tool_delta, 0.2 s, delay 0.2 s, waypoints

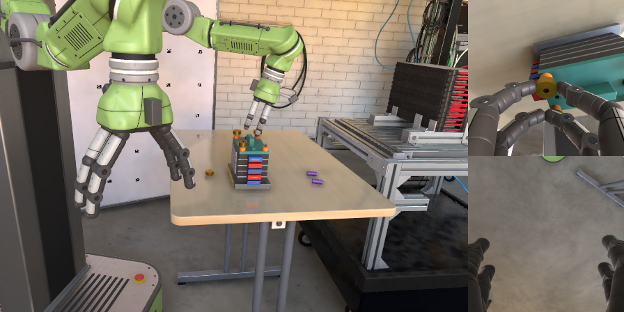R -123 214 450, 0 100 0, 74 0 68, 126, tips 18 -74 147, 18 74 147, -18 74 147, -18 -74 147. L 70 262 1003, -28 96 4, -13 0 -99, 19, tips 18 17 146, 18 -18 147, -18 -7 143, -18 5 143. Base. Camera 1099, 2 33 94, 100 -5 0

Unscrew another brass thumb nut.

R499499499500500499500 L500505499492500475486t500490496i500516493m500505498r500495498 B500500500
